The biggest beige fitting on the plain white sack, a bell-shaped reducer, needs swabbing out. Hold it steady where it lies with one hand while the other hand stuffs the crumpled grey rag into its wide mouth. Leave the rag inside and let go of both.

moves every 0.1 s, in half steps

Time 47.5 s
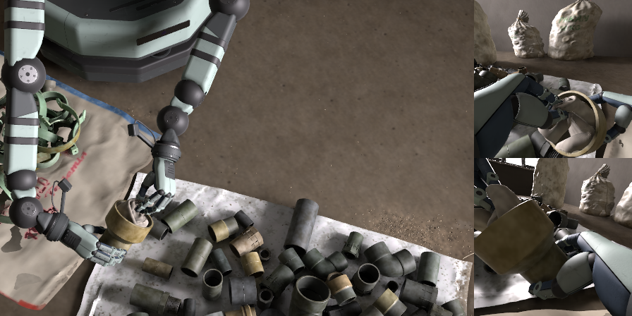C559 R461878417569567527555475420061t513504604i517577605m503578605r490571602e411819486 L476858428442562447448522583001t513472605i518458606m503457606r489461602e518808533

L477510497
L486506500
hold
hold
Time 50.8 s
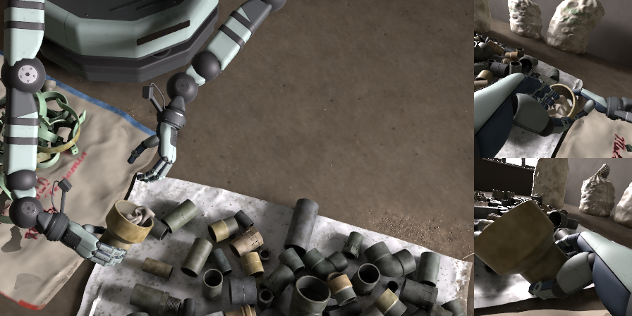C559 R461878417569567527555475420061t513504604i517577605m503578605r490571602e411819486 L474847448422545456448493585032t513483604i518438605m503438605r489438602e542807542

L493486553513506533500e533518534
L493484551513504533500
L493488548512504531500
L492488542512504527500
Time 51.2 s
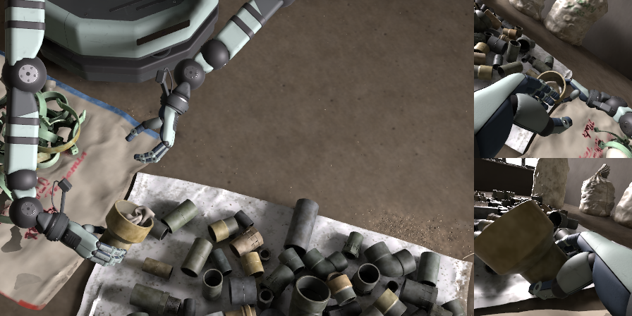C559 R461878417569567527555475420061t513504604i517577605m503578605r490571602e411819486 L471844459412529462455473585032t513483604i518438605m503438605r489438602e549811549

L495490533509504521500
L497494521504502514500
L499498508501500506500
hold
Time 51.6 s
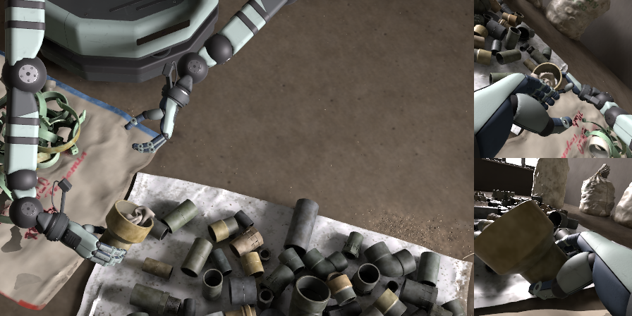C559 R461878417569567527555475420061t513504604i517577605m503578605r490571602e411819486 L471843464409521465459465584032t513483604i518438605m503438605r489438602e551812552

hold
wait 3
Lt508496500i500493500m500498501
Lt530481496i501480499m500486503r500492501
Lt543464484i503456488m500463500r498475500
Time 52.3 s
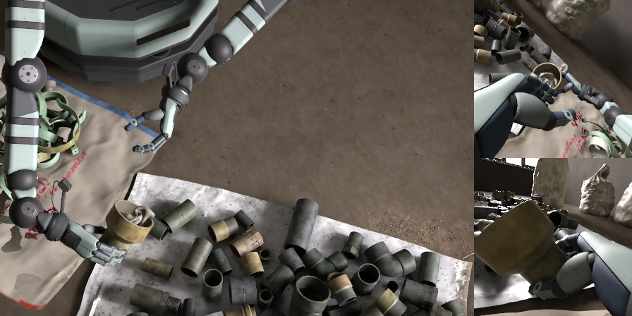C559 R461878417569567527555475420061t513504604i517577605m503578605r490571602e411819486 L470843463409521465459465584034t532474604i518425605m503430608r489434603e551812552

L500498502t535450469i504454481m501448489r497459493
Lt507446462i504464479m501450478r496452480
Lt491461471r498469484
Lt487479485i501493493r499486490
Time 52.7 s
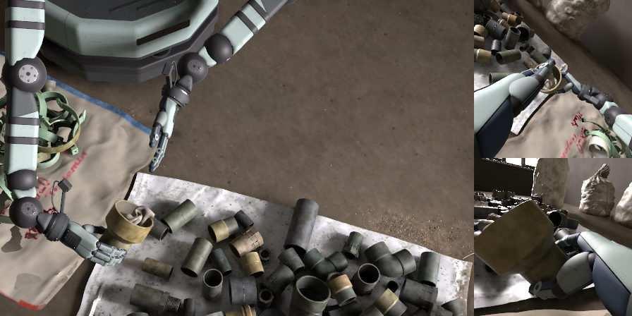C559 R461878417569567527555475420061t513504604i517577605m503578605r490571602e411819486 L470843464409521465459465584028t555420567i522382585m504376591r486386589e551812552

Lt493494496i500497497m500495495r500493494
Lt496498500i500498498r500495495
L494510489t498499500i500499499
L488524473
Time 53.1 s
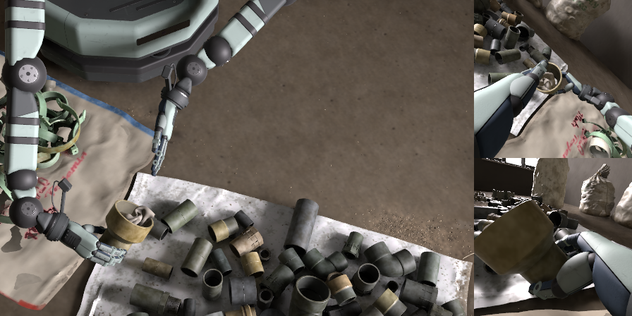C559 R461878417569567527555475420061t513504604i517577605m503578605r490571602e411819486 L470844462409521465460465585025t547413563i522379582m504371586r485379583e550812552

L480534462500500502500
L478538459t501500500
L478536461
L483528464t499500500
